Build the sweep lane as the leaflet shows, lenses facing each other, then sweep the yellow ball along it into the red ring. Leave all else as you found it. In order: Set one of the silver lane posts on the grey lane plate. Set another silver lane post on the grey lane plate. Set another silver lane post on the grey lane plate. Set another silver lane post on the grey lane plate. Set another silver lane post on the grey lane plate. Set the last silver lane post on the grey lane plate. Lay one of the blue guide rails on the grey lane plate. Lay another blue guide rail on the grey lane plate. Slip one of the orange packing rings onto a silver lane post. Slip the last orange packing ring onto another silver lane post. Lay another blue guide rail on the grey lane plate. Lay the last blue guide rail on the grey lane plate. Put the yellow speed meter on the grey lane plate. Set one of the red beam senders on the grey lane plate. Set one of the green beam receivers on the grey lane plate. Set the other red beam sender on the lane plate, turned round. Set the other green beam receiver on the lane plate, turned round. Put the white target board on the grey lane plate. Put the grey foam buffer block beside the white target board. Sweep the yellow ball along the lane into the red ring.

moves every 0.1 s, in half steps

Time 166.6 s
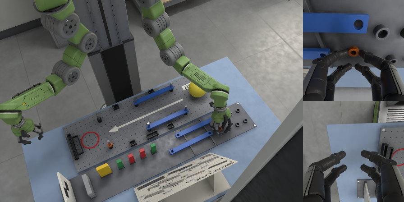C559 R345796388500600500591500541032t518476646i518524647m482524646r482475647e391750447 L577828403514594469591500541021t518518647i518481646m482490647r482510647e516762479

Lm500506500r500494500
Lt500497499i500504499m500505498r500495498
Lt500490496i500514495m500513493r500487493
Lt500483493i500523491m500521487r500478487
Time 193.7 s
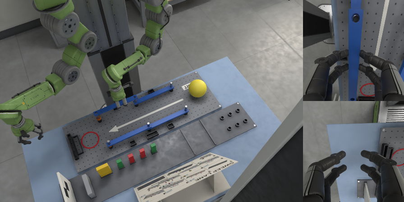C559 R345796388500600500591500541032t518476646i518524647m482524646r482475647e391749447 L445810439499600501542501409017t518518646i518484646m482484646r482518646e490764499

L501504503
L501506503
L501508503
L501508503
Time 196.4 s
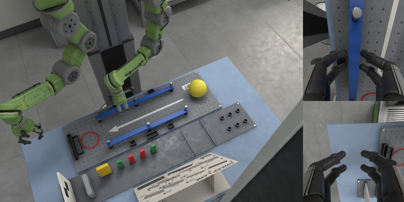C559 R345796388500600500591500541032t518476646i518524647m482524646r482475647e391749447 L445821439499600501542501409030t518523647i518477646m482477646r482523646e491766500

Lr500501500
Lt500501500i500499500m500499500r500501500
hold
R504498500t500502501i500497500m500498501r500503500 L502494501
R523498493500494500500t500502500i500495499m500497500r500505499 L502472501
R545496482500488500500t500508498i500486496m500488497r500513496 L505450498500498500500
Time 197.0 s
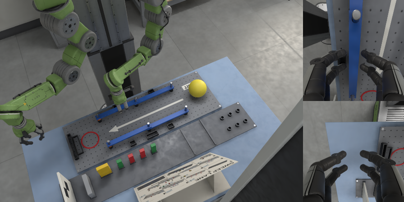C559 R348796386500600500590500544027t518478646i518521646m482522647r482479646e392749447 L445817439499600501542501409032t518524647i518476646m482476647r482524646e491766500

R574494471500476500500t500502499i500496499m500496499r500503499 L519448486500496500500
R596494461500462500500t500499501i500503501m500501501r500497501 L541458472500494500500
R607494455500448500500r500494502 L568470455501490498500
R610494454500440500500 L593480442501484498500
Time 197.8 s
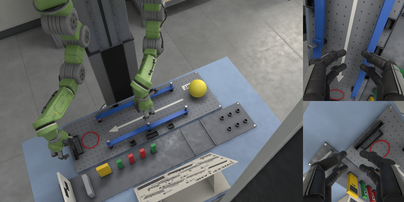C559 R391794368499600500529500596027t518478647i518521647m482521647r482479646e400747443 L482805421498600501563502422032t518524647i518476646m482476647r482524646e492762495

R603492458499430497500 L629486480499470497500
R606494457498432499500 L630488491499468497500
R610498454498434499500 L632486503499466497500
R610502454499442497500 L630486513500466496500
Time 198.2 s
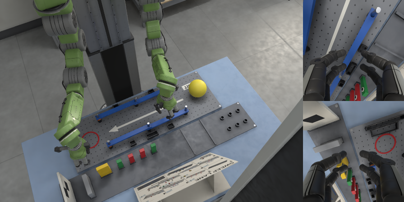C559 R413794358499600500480499598027t518478647i518521647m482521647r482479646e405744435 L509802420498600500579502439032t518524647i518476646m482476647r482524646e495761492

R602510457499454497500 L627486523502466496500
R583520464498466499500 L628488532501464498500
R553528479498480499500 L623488543499464497500
R523530493499490497500 L618486554500464496500
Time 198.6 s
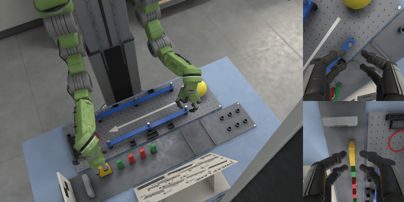C559 R429799352499600501459499591027t518478647i518521647m482521647r482479646e412744426 L536800427498600500592502461032t518524647i518476646m482476647r482524646e499759491

R504520500 L614486563502464496500
L609486569501464498500
L605486580501464498500
R500498500 L600486587502466496500
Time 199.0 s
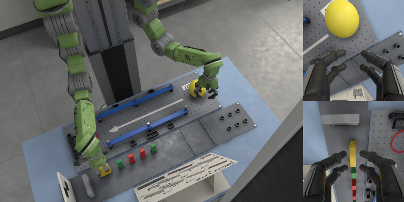C559 R429801352500600501459499591027t518478647i518521647m482521647r482479646e412745426 L556797440498600499599501484032t518524647i518476646m482476647r482524646e505757492

L590488594503468497500
L583488600503468499500
L575488607501470498500
L569486613502474496500
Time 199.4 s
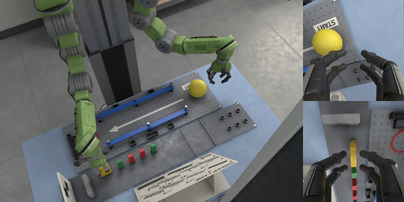C559 R429801351500600501459500591027t518478647i518521647m482521647r482479646e412745426 L576794464499600499600501509032t518524647i518476646m482476647r482524646e510756495

L557488619503476499500
L549490622503478499500
L538492617503482499500
L529496604503486499500
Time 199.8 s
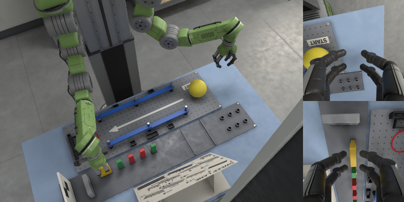C559 R429800351500600500459500591027t518478647i518521647m482521647r482479646e412745426 L585793486499600499597501523032t518524647i518476646m482476647r482524646e513754500

L517512575503490499500
L507524544503494499500
L501520518
L499506506501498498500
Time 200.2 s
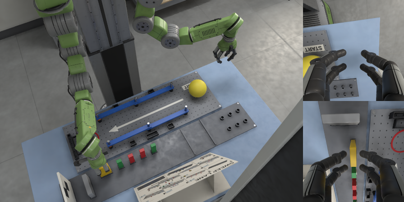C559 R429800351500600500459500591027t518478647i518521647m482521647r482479646e412745426 L588796497499600500596501528032t518524647i518476646m482476647r482524646e514755502

L499500502
hold
R497500503
R497512501
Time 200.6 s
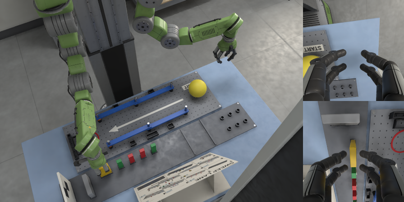C559 R429801351500600500459500591027t518478647i518521647m482521647r482479646e412745426 L588796497500600500596500528032t518524647i518476646m482476647r482524646e514755502

R498524499
R498530499
R497526501
R498516504
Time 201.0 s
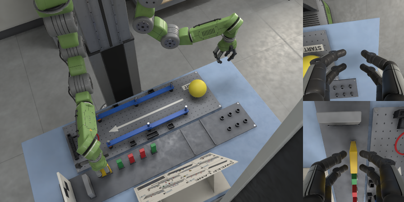C559 R429807351500600501459499591027t518478647i518521647m482521647r482479646e412747426 L588796497500600500596500528032t518524647i518476646m482476647r482524646e514755502

hold
hold
R497498501t500504500i500497500m500496500r500502500
Rt500506500i500495500m500494500r500505500
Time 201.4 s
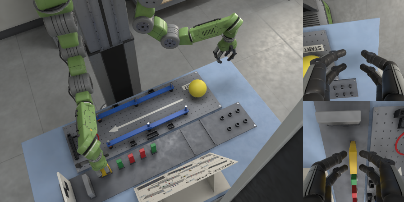C559 R429807351500600500459500591024t518480647i518520647m482520647r482479646e412747426 L588796497500600500596500528032t518524647i518476646m482476647r482524646e514755502

Rt500506500i500495500
Rt500506500i500495500m500494500r500505500
Rt500506500i500495500m500494500r500505500
Ri500495500m500494500r500505500
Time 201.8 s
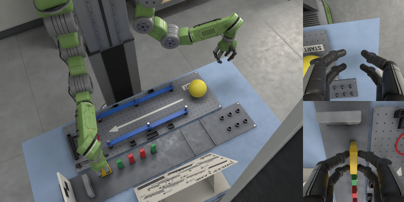C559 R429807351500600500459500591013t518486648i518515647m482514648r482485647e412747426 L588796497500600500596500528032t518524647i518476646m482476647r482524646e514755502

Rt500502499i500498499m500498499r500501500
Rt500511495i500485493m500485493r500513494
Rt500519491i500474487m500474486r500524488
Rt500521490i500472486m500472485r500527486
Rt500520490
hold
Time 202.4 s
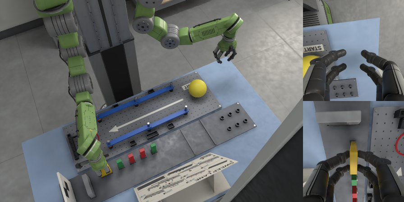C559 R429807351500600501459500591010t518488647i518514646m482513646r482487646e412747426 L588796497500600500596500528032t518524647i518476646m482476647r482524646e514755502

Rr500525487
R499494502
R499480502
R500464504
R505452519
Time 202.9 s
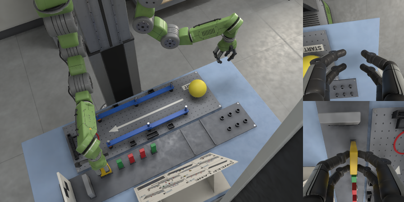C559 R429803352500600500459500591010t518488647i518514646m482513646r482487646e412746427 L588796497500600500596500528032t518524647i518476646m482476647r482524646e514755502

R511446540
R524450574
R536460598
R548470610
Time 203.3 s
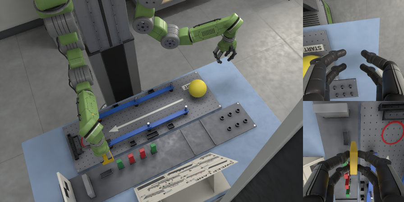C559 R434793365500600499459501591010t518488647i518514646m482513646r482487646e411745438 L588796497500600500596500528032t518524647i518476646m482476647r482524646e514755502

R559478611502500501500
R571486603
R583490591
R596494575
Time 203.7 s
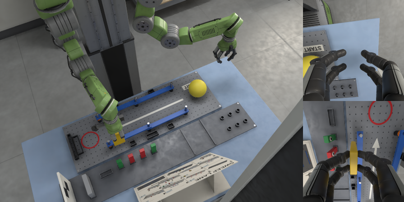C559 R449789387499600499459501591010t518488647i518514646m482513646r482487646e410746451 L588796497500600500596500528032t518524647i518476646m482476647r482524646e514755502

R607496560
R615502546e543496482 Le500502500
R619508537
R609522526
